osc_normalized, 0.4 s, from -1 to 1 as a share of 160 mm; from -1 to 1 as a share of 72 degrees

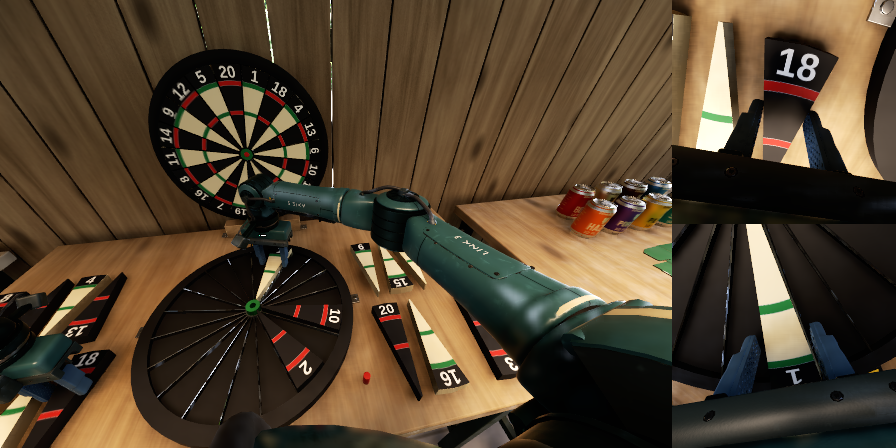R 575 -20 844, 0 0 -100, 46 89 0, 52. L 403 350 831, 0 0 -100, -16 -99 0, 42. Base. Camera 112 -30 1276, 76 -28 -58, -34 -94 0

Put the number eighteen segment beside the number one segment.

[-0.029, -0.123, 0.232, 0.000, 0.000, 0.014, -0.03, 0.058, -0.138, 0.356, -0.007, 0.003, -0.027, 0.35, 0.000, 0.000, 0.000]
